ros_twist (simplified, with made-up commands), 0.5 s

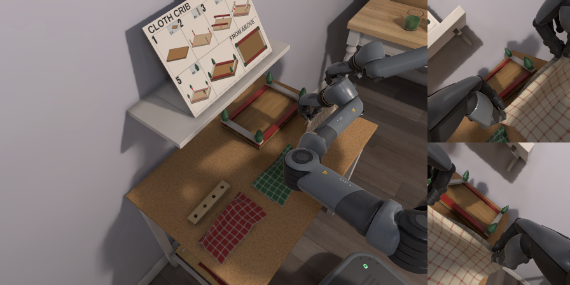R 645 -288 145, -1 0 -100, 98 20 -1, 0, tips 16 36 124, 24 50 125, 6 49 124, -14 43 57. L 607 -103 143, -1 2 -100, -99 -10 1, 0, tips 16 -35 124, 24 -51 125, 6 -49 125, -14 -43 56. Base. Camera 106 648 1058, 54 -33 -77, -61 -79 -9

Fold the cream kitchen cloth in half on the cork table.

right_twist: {linear: {x: 0.053, y: 0.012, z: -0.050}, angular: {x: 0.00, y: 0.00, z: 0.00}}
right_gripper: {position: 0.000}
right_thumb: {thumb_x: 0.000, thumb_y: 0.000, thumb_z: 0.000}
right_index: {index_x: 0.000, index_y: 0.000, index_z: 0.000}
right_middle: {middle_x: 0.000, middle_y: 0.000, middle_z: 0.000}
right_ring: {ring_x: 0.000, ring_y: 0.000, ring_z: 0.000}
left_twist: {linear: {x: 0.052, y: 0.011, z: -0.049}, angular: {x: 0.00, y: 0.00, z: 0.00}}
left_gripper: {position: 0.000}
left_thumb: {thumb_x: 0.000, thumb_y: 0.000, thumb_z: 0.000}
left_index: {index_x: 0.000, index_y: 0.000, index_z: 0.000}
left_middle: {middle_x: 0.000, middle_y: 0.000, middle_z: 0.000}
left_ring: {ring_x: 0.000, ring_y: 0.000, ring_z: 0.000}
cmd_vel: {linear: {x: 0.000, y: 0.000}, angular: {z: 0.000}}
